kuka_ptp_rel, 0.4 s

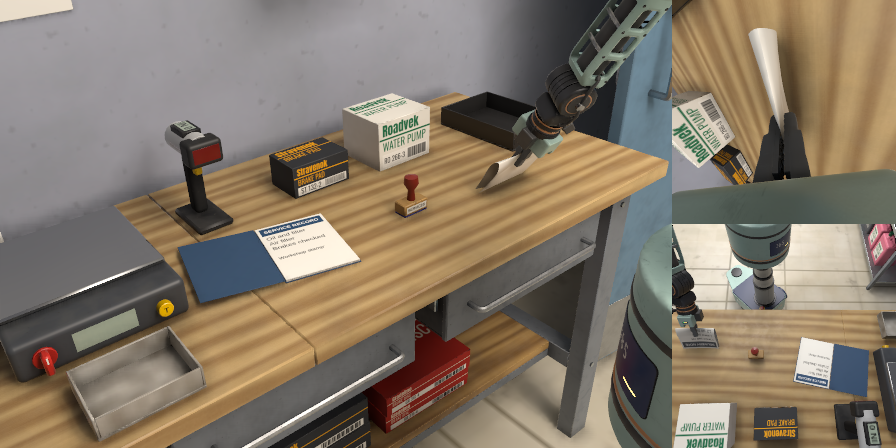R joints 91 56 24 102 75 -2 -23, 269 -602 50, 36 -35 -86, -62 60 -50, 2. Torso joints 275. Camera 422 700 668, 16 -85 -51, -99 -15 -6

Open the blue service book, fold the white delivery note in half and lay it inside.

PTP_REL {A1 20.05, A2 18.89, A3 22.09, A4 5.35, A5 -34.45, A6 -15.75, A7 9.16}
GRIP(2.7)
